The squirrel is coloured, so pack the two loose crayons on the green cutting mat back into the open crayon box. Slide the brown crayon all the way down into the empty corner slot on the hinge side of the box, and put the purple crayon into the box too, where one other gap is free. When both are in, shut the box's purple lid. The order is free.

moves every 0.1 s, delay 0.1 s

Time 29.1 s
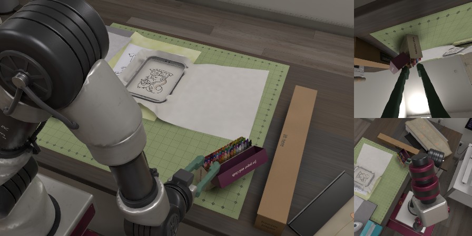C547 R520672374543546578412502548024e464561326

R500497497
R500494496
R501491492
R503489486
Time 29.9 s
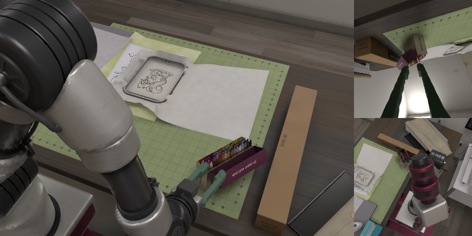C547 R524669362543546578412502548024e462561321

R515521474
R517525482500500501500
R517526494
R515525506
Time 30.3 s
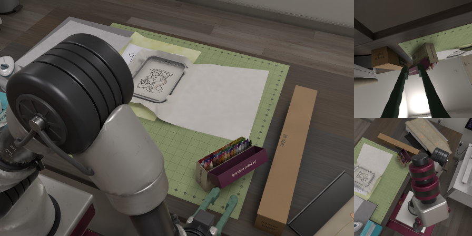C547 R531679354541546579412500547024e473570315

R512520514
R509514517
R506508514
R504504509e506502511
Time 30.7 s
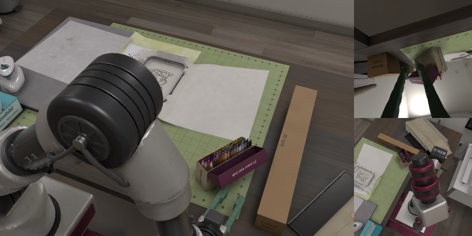C547 R535686361542546578412500547024e480575317

R501501504e503500509
R500500500e503500509
Re504500509
hold
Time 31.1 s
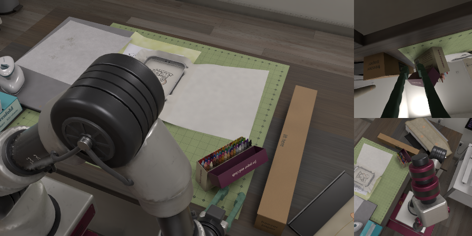C547 R535687363542546578412500547024e480575317

hold
R501496497
R502491495
R502486494
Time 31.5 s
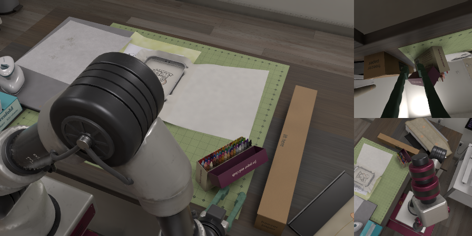C547 R536685362542546578412500547024e479574317

R502481495
R500476498
R497472503
R493472509
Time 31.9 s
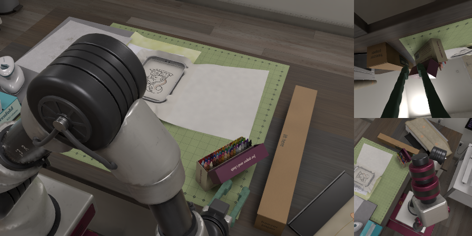C547 R536675362542547578412500547024e472567320

R489473514
R486478518
R485484520
R485491521
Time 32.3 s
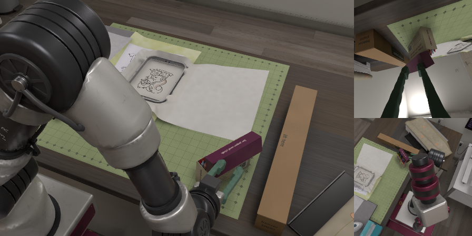C547 R530666370542547578412500547024e462560326

R487496519
R488501517
R489504514
R492504510
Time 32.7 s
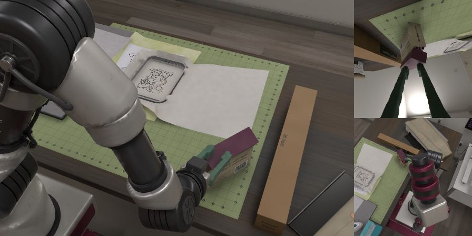C547 R525666378542546578412500547024e460558330

R495504506
R496504504
R497503502
R499502500
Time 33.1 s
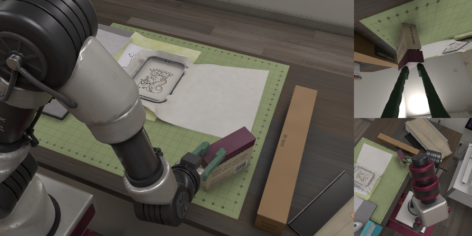C547 R523668381542546578412500547024e461558330

hold
R500501498
R500501498
hold
R500501498
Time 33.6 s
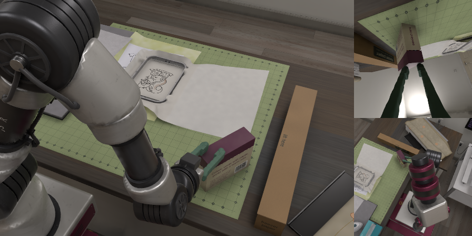C547 R523668381542546578412500547024e461558330

hold
R500501498499500501500
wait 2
R500496498
R500490498
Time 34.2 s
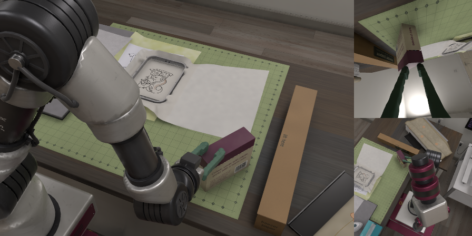C547 R523668381542547578412500547024e460558331

R499481496
R498476494
R498483495
hold
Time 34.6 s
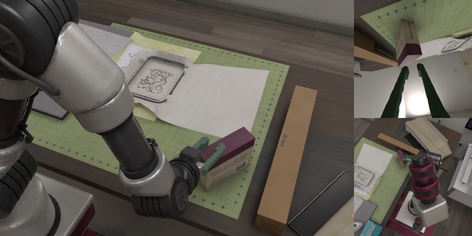C547 R523661380542547578412500547024e452554332

hold
hold
R499493496501500500540
R497485493501500500540
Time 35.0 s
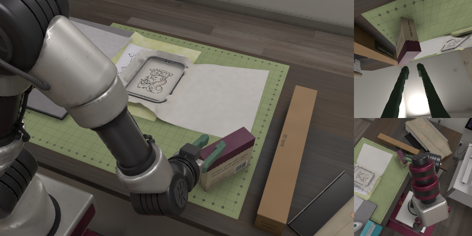C547 R522660380541547578412500547024e452553332

R495476489500500500540
R494471486500500499540
R495474488500500499530
R497482491
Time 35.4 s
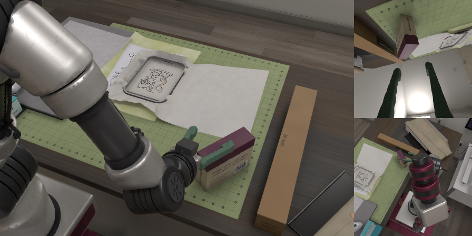C547 R520650376542547578412500547093e441549334

R499491495
hold
hold
hold
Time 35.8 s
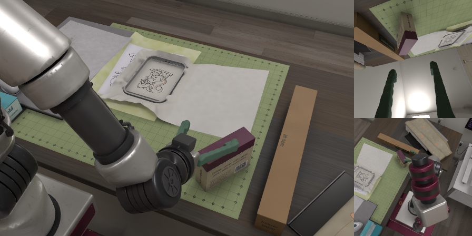C547 R520646374542547578412500547096e439549334

hold
hold
hold
hold
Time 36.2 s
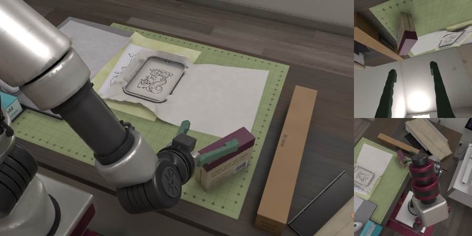C547 R520646375542547578412500547096e439549334

hold
hold
hold
hold
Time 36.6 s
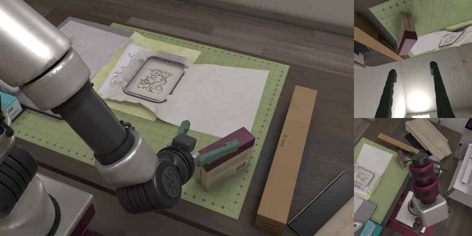C547 R520646375542547578412500547096e439549334

done
